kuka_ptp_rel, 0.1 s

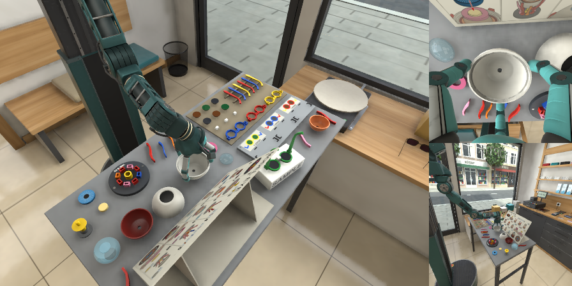R joints 7 33 58 38 -79 105, 582 9 64, 0 0 -100, -43 -91 0, 107, tips 0 -64 153, 53 30 152, -53 30 152. Torso joints 811. Base. Camera 1013 -279 759, -49 44 -75, 66 75 1

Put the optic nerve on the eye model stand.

PTP_REL {A1 -0.21, A2 2.13, A3 -4.46, A4 0.37, A5 1.96, A6 -1.36}
GRIP(92.6)
